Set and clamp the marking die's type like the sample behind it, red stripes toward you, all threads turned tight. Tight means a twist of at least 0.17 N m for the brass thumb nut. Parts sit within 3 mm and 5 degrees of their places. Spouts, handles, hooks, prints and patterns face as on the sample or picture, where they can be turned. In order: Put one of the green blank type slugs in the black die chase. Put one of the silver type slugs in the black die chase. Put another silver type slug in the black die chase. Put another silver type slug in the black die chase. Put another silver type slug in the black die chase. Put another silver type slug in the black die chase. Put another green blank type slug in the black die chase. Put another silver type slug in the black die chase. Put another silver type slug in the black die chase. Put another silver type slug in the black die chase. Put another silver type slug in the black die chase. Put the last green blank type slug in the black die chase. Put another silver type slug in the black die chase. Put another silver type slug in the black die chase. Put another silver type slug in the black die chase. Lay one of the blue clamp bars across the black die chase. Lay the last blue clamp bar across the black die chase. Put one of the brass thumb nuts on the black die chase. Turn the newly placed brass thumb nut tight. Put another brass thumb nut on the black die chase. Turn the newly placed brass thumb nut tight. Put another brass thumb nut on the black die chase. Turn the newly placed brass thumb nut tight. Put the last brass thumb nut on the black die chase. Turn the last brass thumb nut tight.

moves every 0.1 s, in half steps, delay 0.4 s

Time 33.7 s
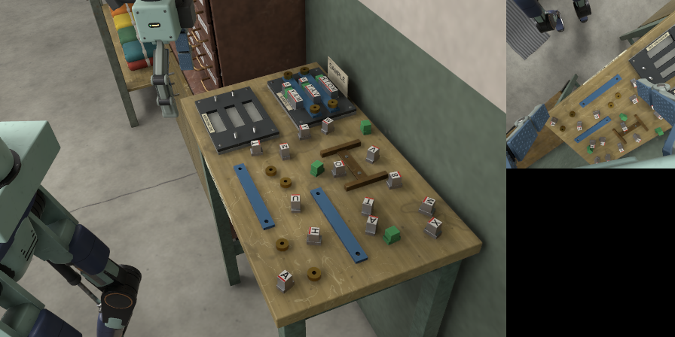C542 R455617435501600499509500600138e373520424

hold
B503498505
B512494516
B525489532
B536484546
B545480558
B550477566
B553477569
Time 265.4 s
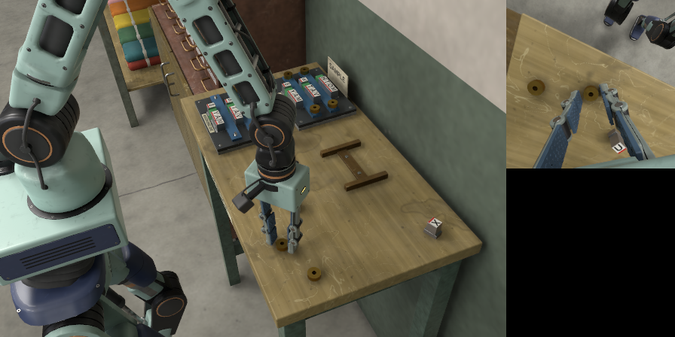C542 R497681399500600500414500550034e455534405

R500500500500500500481
hold
hold
hold
hold
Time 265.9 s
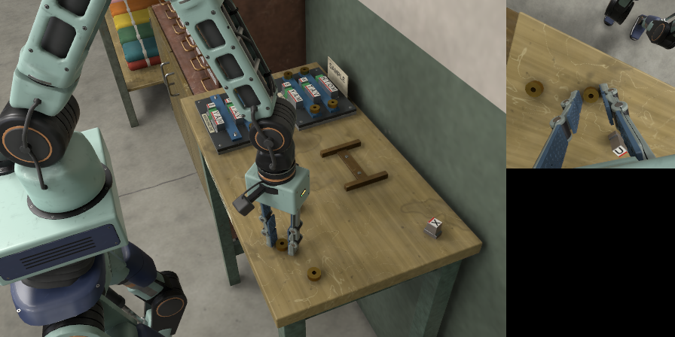C542 R497682399500600500414500550034e456535405

hold
R500498500
R500488500
R500474500e481486513
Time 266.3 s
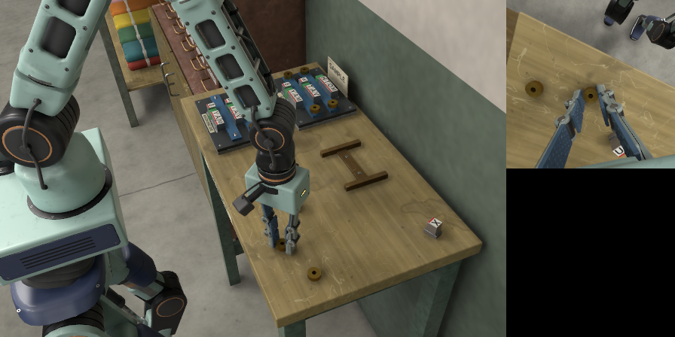C542 R497682399500600500414500550024e456535405

R499454502500498500500e465476515
R496442509500494500500e453470510
R491450523499480502500e456476507
R486470543499466502500e467484510
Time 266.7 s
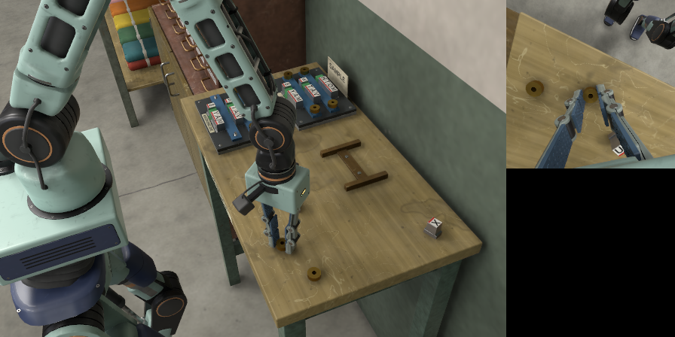C542 R497681399500600500414500550023e455534405

R481486564500448500500e475488514
R475496582502434500500
R471500590500428500500
R471500592500426500500
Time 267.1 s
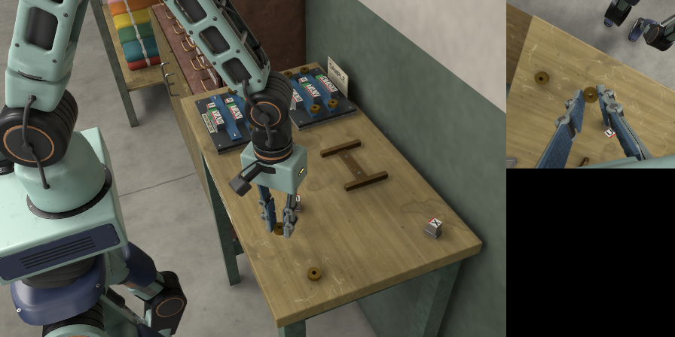C542 R496671401500600500410500544023e446529408

R469500592502426501500
R469500592502424501500
R469500592502424500500
R470500594502424500500
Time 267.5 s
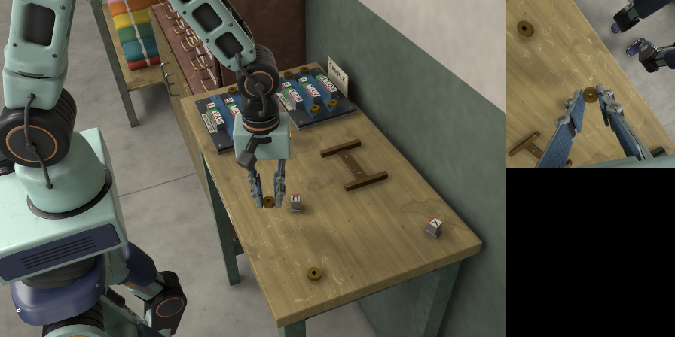C542 R490669421500600499400500492023e441526413

R470500594502426501500
R469500592502426501500
R470500594502424501500
R471500592502426500500
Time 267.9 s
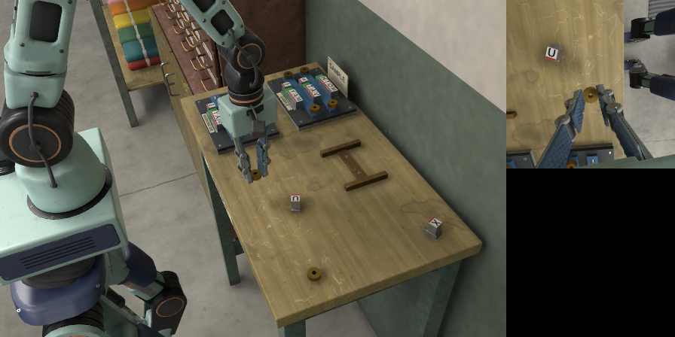C542 R484669438500600499417500445023e440526417

R471500592502426500500
R470500594502424500500
R468500595500424502500e515520537
R470500594500426502500
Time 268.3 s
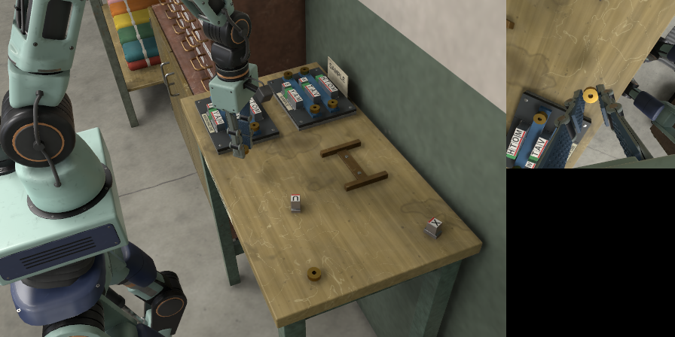C542 R478669459500600500461500408023e442528422

R471500592502426500500
R471500592504424499500
R469500592502426501500
R470500594502426501500
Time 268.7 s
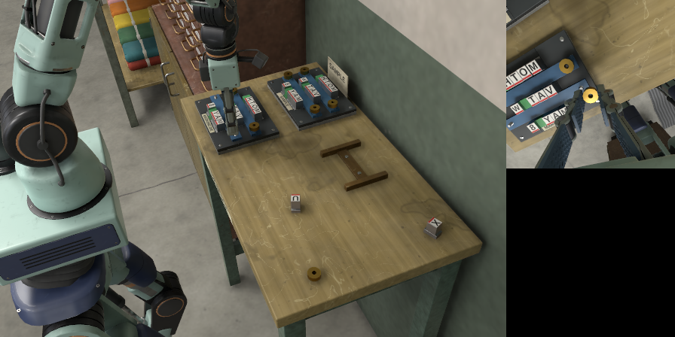C542 R471669480500600499518499402023e445532430

R471500592502426500500
R473502583502432500500
R478510567502446501500
R485516547502462501500
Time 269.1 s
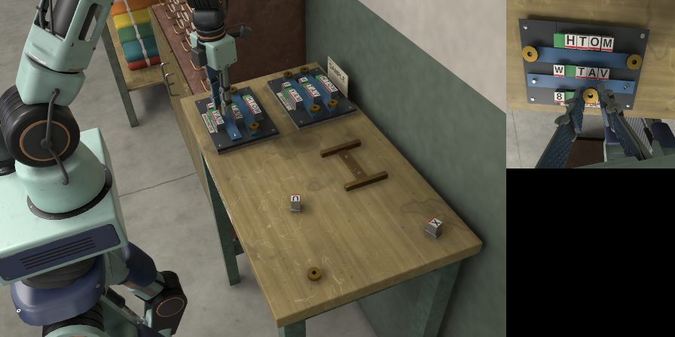C542 R465669500500600499568500427023e450539439

R492516525502478500500
R497512511
R499506502502498500500
hold
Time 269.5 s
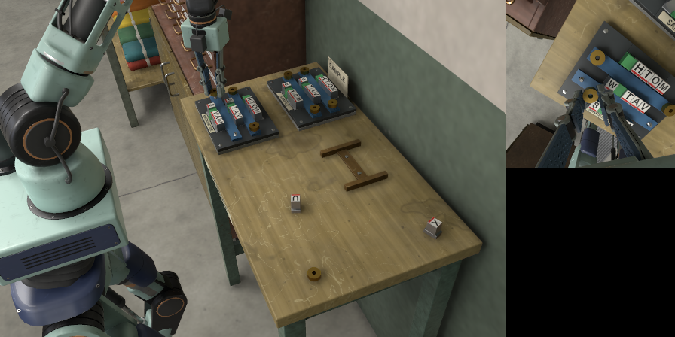C542 R459671520500600499596500472023e456550450

hold
R500500500
hold
R502502501
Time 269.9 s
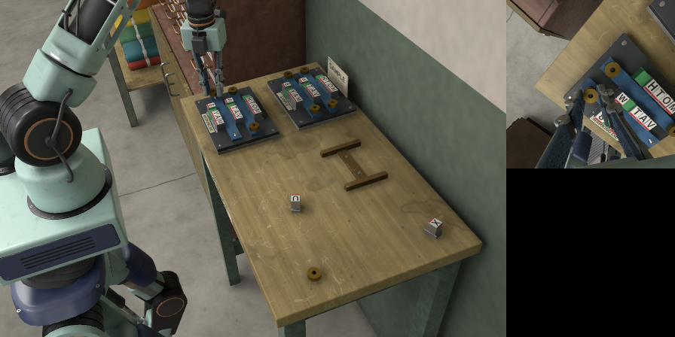C542 R458673522500600500598500479023e456551451

R505502505
R503502503
R500504502
R500506500
R500506500
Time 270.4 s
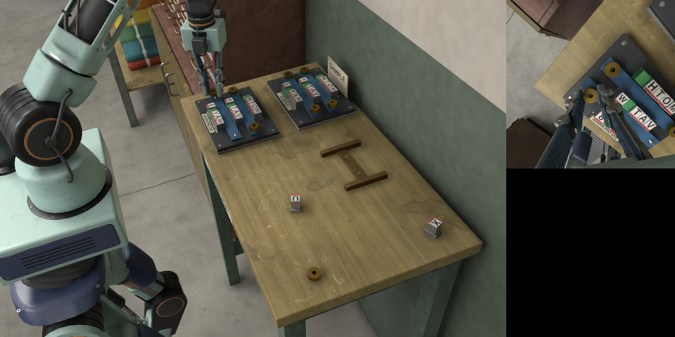C542 R458673522500600500598500479023e457552451

R500506500
R500506500
hold
hold
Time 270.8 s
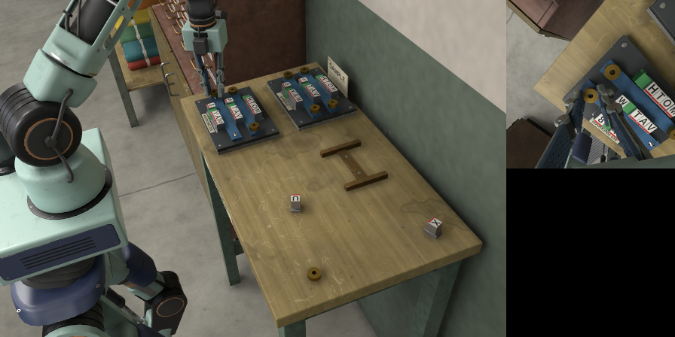C542 R458674523500600500598500479023e457552452

hold
R500500500500510500500
R500500500500524500500
R500500500498554500500
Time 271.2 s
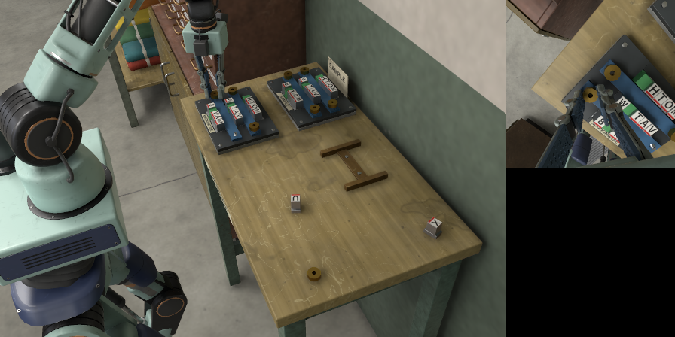C542 R459675523500600500598500479023e457553452

R500500500498584500500
R500500500498602500500e463482517
R500500500498602499500
R500500500498602499500
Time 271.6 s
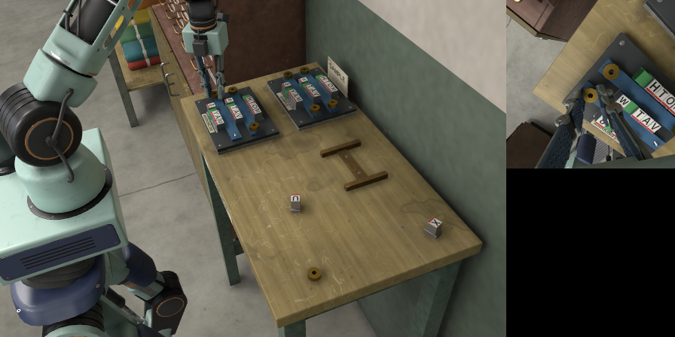C542 R459675523500600500595500470023e456552453

R502500500498602499500
R501500498498600499500
R501500498498602499500
R501500498498604499500
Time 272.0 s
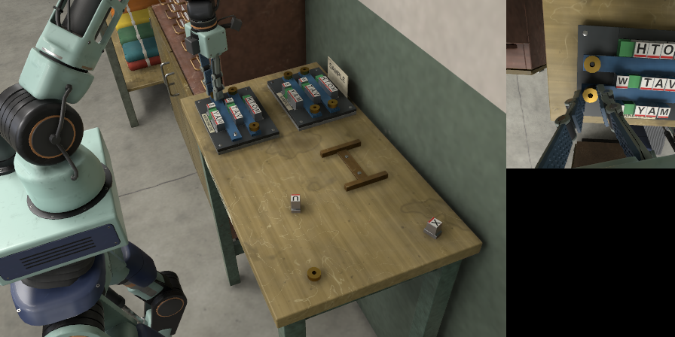C542 R458675523500600500554500416023e449549456

R501500498498602499500
R501500498496602499500
R503500497496604499500
R503500497496604499500
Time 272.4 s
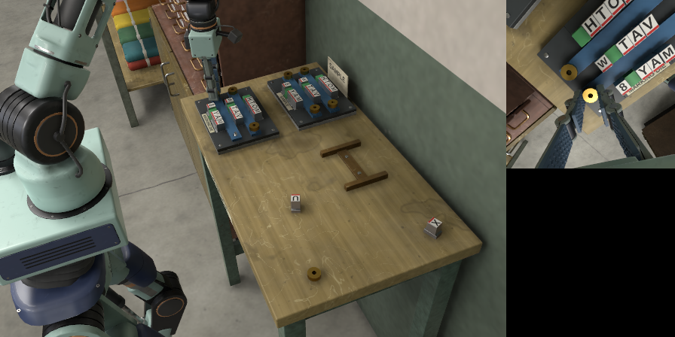C542 R458675523500600501470501405023e441546460

R503500495498602499500
R501500496498602499500
R501500496498602499500e463502517
R501500496498602499500
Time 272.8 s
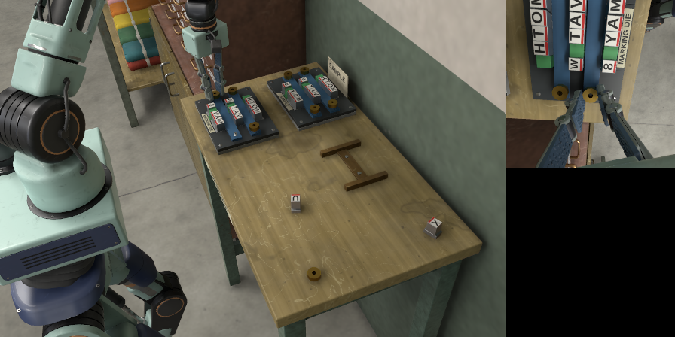C542 R458675523500600501416500446023e436546462

R501500496498602500500
R501500496498602500500
R501500496498602500500
R501500496498602500500
